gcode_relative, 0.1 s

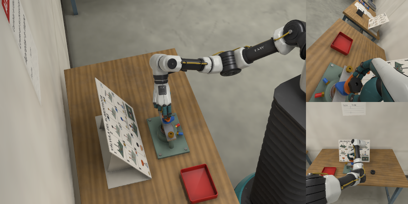R 511 -366 180, 0 -1 -100, 43 90 -1, 39, tips 14 20 124, 24 74 125, 6 74 125, -10 43 56, -22 42 51. Base. Camera 1062 681 1562, -28 -61 -74, -88 48 -5

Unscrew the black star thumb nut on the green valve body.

G91 G1 X0.0 Y0.0 Z0.0 A0.1 B-0.3 C-11.2 S50.3
M100 (thumb) -0.2 1.3 0.1
M100 (index) -0.2 -2.0 0.0
M100 (middle) 0.0 -1.8 0.0
M100 (ring) 0.0 2.8 1.3
M100 (little) -1.1 0.8 -0.8
